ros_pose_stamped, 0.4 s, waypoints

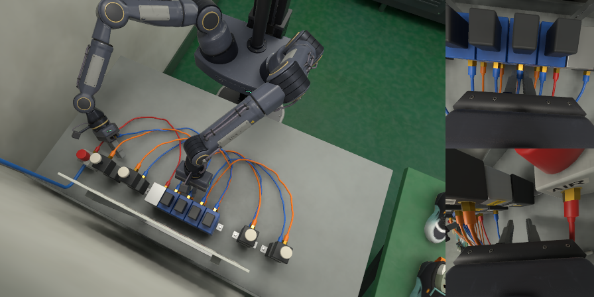R 660 -274 48, 39 63 -67, -1 -73 -68, 27. L 680 47 96, 39 0 -92, 0 -100 0, 13. Base. Camera 812 226 1060, -32 -15 -94, -43 90 0
right_pose: {position: {x: 0.6597, y: -0.2738, z: 0.0479}, orientation: {x: -0.912, y: 0.075, z: -0.183, w: 0.360}}
right_gripper: {position: 0.0265}
left_pose: {position: {x: 0.6798, y: 0.0466, z: 0.0963}, orientation: {x: -0.980, y: 0.003, z: -0.198, w: 0.002}}
left_gripper: {position: 0.0127}
base: {forward: 0.0000, left: 0.0000, turn_left: 0.000}

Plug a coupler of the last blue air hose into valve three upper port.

right_pose: {position: {x: 0.6593, y: -0.2737, z: 0.0481}, orientation: {x: -0.912, y: 0.075, z: -0.183, w: 0.360}}
left_pose: {position: {x: 0.6795, y: 0.0463, z: 0.0971}, orientation: {x: -0.980, y: 0.004, z: -0.200, w: -0.002}}
left_gripper: {position: 0.0257}
base: {forward: -0.0005, left: 0.0001, turn_left: 0.001}
